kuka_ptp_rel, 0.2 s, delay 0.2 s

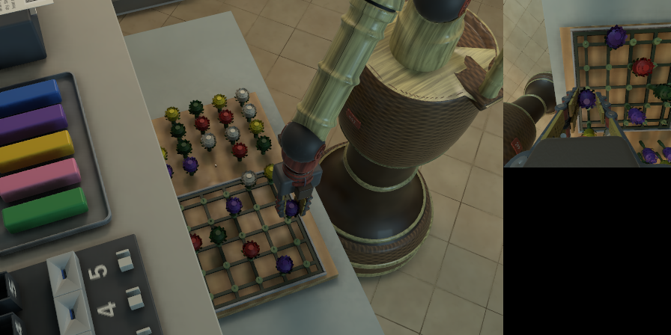R joints -20 17 31 96 0 36 -59, 539 191 107, 0 0 -100, 98 -18 0, 33. Torso joints 256. Camera 941 637 1272, -28 -43 -86, -86 51 2

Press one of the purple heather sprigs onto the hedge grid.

PTP_REL {A1 -0.01, A2 0.07, A3 -0.01, A4 -0.07, A5 -0.01, A6 0.03, A7 0.02}
GRIP(23.4)
